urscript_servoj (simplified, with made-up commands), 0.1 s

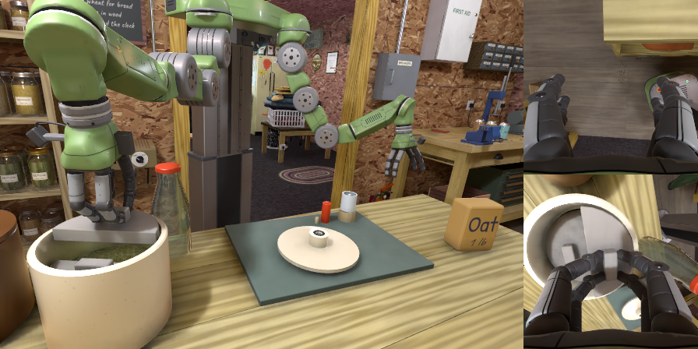R joints 51 48 40 16 113 154 -72, 424 -631 184, -14 14 -98, -70 69 20, 14, tips 18 -15 146, 18 15 146, -18 15 146, -18 -15 146. L joints 34 23 -1 100 127 147 158, 502 443 69, 21 1 -98, -37 -93 -9, 126, tips 18 74 147, 18 -74 147, -18 -74 147, -18 74 147. Torso joints 807. Base. Camera 900 -769 396, -67 67 -31, 70 71 4
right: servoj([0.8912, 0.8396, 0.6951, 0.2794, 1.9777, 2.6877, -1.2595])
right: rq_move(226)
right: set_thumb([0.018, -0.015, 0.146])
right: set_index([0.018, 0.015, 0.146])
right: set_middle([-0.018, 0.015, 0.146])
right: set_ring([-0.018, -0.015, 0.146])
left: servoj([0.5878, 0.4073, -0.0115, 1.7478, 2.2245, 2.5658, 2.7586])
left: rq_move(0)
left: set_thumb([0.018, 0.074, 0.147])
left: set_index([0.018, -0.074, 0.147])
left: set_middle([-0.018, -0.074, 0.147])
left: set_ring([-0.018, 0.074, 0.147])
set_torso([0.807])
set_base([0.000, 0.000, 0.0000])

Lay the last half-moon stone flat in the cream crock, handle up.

right: servoj([0.8911, 0.8148, 0.6265, 0.3561, 2.0179, 2.6410, -1.2187])
right: rq_move(255)
right: set_thumb([0.018, 0.002, 0.138])
right: set_index([0.018, -0.010, 0.133])
right: set_middle([-0.018, -0.009, 0.134])
right: set_ring([-0.018, 0.008, 0.134])
left: servoj([0.5884, 0.4072, -0.0118, 1.7478, 2.2257, 2.5648, 2.7590])
set_base([0.000, 0.000, 0.0001])
